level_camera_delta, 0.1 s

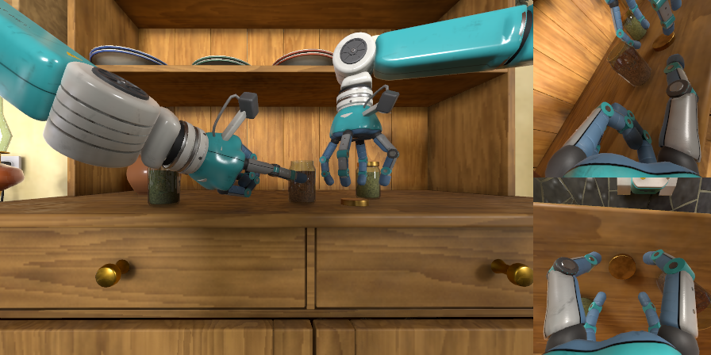R 160 3 339, 0 100 -1, -75 1 66, 76, tips 0 -45 123, 45 0 123, 0 45 123, -44 0 123. L -8 1 325, 64 26 72, 75 -1 -66, 95, tips 0 78 121, -18 0 77, 0 -30 123, 10 0 99. Head -3 0. Camera 909, 0 0 100, 100 0 0

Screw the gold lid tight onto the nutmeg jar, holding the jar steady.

R500500500500500500499t500500500i500500500m500499500r500500500 L500500500i501500503m500500500r501500498 E500500
